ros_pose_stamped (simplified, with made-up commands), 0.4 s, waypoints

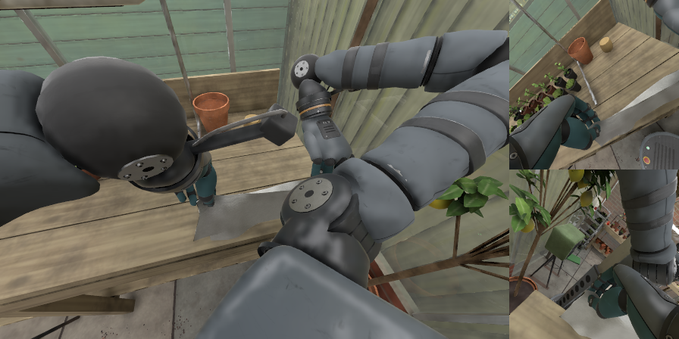R 75 -340 164, -15 13 -98, -73 65 20, 0, tips 15 45 122, 20 58 125, 4 58 124, -12 55 122, -28 56 109. L 240 -155 200, -12 13 -98, -73 66 17, 0, tips 17 -46 121, 21 -59 125, 4 -57 123, -12 -55 122, -28 -57 109. Camera 93 -69 466, 34 -55 -77, -85 -52 0
right_pose: {position: {x: 0.0746, y: -0.3397, z: 0.1641}, orientation: {x: 0.408, y: -0.907, z: -0.092, w: 0.042}}
right_gripper: {position: 0.0000}
right_thumb: {thumb_x: 0.0152, thumb_y: 0.0447, thumb_z: 0.1219}
right_index: {index_x: 0.0204, index_y: 0.0581, index_z: 0.1251}
right_middle: {middle_x: 0.0038, middle_y: 0.0575, middle_z: 0.1239}
right_ring: {ring_x: -0.0120, ring_y: 0.0546, ring_z: 0.1217}
right_little: {little_x: -0.0276, little_y: 0.0563, little_z: 0.1094}
left_pose: {position: {x: 0.2397, y: -0.1549, z: 0.1995}, orientation: {x: 0.405, y: -0.910, z: -0.083, w: 0.026}}
left_gripper: {position: 0.0000}
left_thumb: {thumb_x: 0.0166, thumb_y: -0.0456, thumb_z: 0.1209}
left_index: {index_x: 0.0213, index_y: -0.0595, index_z: 0.1247}
left_middle: {middle_x: 0.0039, middle_y: -0.0566, middle_z: 0.1231}
left_ring: {ring_x: -0.0121, ring_y: -0.0552, ring_z: 0.1217}
left_little: {little_x: -0.0279, little_y: -0.0574, little_z: 0.1093}

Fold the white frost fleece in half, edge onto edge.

right_pose: {position: {x: 0.0775, y: -0.3400, z: 0.1583}, orientation: {x: 0.405, y: -0.908, z: -0.098, w: 0.043}}
right_thumb: {thumb_x: 0.0173, thumb_y: 0.0568, thumb_z: 0.1168}
right_index: {index_x: 0.0200, index_y: 0.0483, index_z: 0.1217}
right_middle: {middle_x: 0.0040, middle_y: 0.0551, middle_z: 0.1230}
right_ring: {ring_x: -0.0120, ring_y: 0.0545, ring_z: 0.1217}
right_little: {little_x: -0.0275, little_y: 0.0563, little_z: 0.1094}
left_pose: {position: {x: 0.2409, y: -0.1575, z: 0.1924}, orientation: {x: 0.404, y: -0.908, z: -0.107, w: -0.027}}
left_thumb: {thumb_x: 0.0167, thumb_y: -0.0545, thumb_z: 0.1169}
left_index: {index_x: 0.0205, index_y: -0.0510, index_z: 0.1216}
left_middle: {middle_x: 0.0041, middle_y: -0.0564, middle_z: 0.1227}
left_little: {little_x: -0.0279, little_y: -0.0573, little_z: 0.1093}
